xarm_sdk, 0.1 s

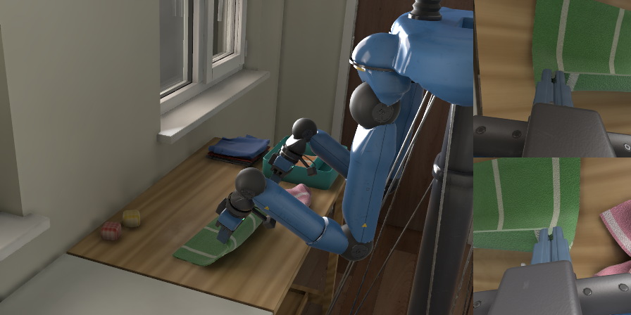R 410 -7 108, 36 24 -90, 10 -97 -22, 4. L 407 309 108, 40 -22 -89, -8 -97 21, 4. Base. Camera -154 1469 875, 39 -84 -39, -90 -43 4
right.set_servo_cartesian([409.6, -6.6, 107.6, -166.1, -22.0, 0.5])
right.set_gripper_position(39)
left.set_servo_cartesian([406.6, 309.4, 107.6, 166.7, -24.1, 1.0])
left.set_gripper_position(36)
base.move(0.0, 0.0, 0.0)

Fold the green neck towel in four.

right.set_servo_cartesian([409.8, -8.4, 105.6, -166.5, -21.9, 0.4])
right.set_gripper_position(24)
left.set_servo_cartesian([407.3, 310.9, 106.3, 166.9, -24.0, 1.1])
left.set_gripper_position(19)
base.move(0.0, 0.2, 0.0)
